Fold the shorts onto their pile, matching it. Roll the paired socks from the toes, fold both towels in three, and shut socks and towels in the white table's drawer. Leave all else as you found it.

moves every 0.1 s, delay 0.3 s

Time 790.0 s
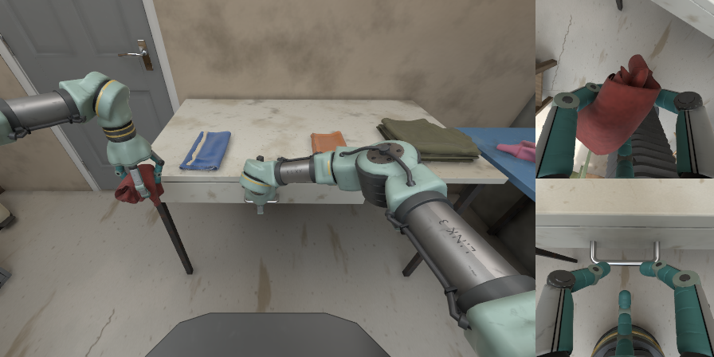C540 R497642392500584554586527458044t500470647i526515647m475515646e552566325 L420605366500600500560500580043t500530647i524486647m474485647e389539303 E500540

R501518512
R501516510
R501514508
R501510506
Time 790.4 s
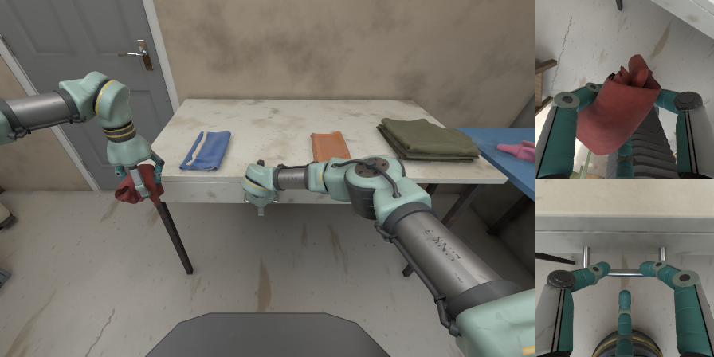C540 R497648396501584554586527458044t500470647i526515647m475515646e549571325 L420605366500600500560500580043t500530647i524486647m474485647e389539303 E500540

R500507504
hold
hold
hold
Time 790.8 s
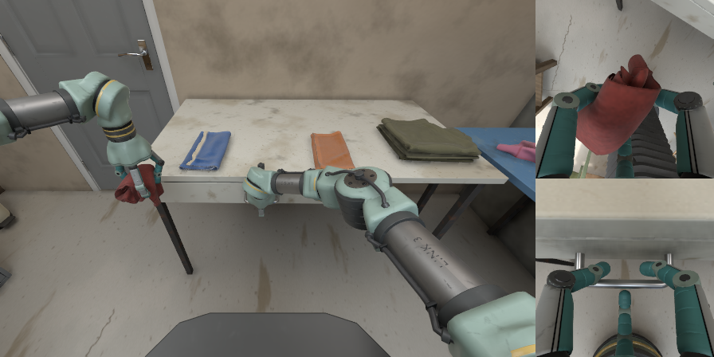C540 R497654399500584554587527458044t500470647i526515647m475515646e545577323 L420605366500600500560500580043t500530647i524486647m474485647e389539303 E500540

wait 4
R501498498
hold
hold
hold
Rt500506500i496497500m503498500
hold
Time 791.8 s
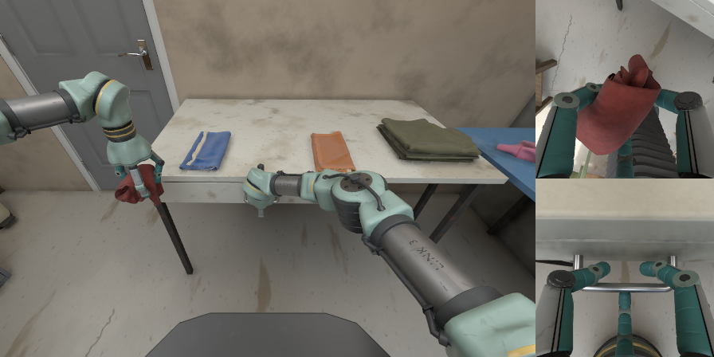C540 R497655400500584554586527458044t500470647i526515647m475515646e544577323 L420605366500600500560500580043t500530647i524486647m474485647e389539303 E500540

Rt500506500i496497500m503498500
Rt500506500i496498500m503498500
Rt500505500i496498500m503498500
Rt500506500i496498500m503498500
Rt500505500i496498500m504498500
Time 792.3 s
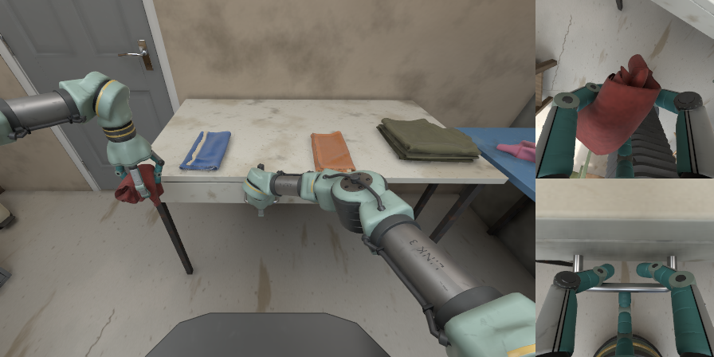C540 R497655400500584554586527458033t500478647i522512647m478513646e544577323 L420605366500600500560500580043t500530647i524486647m474485647e389539303 E500540

Rt500505500i496498500
Rt500505500i496498500m504498500
Rt500505500i496497500m504498500
Rt500506500i496497500m504498500
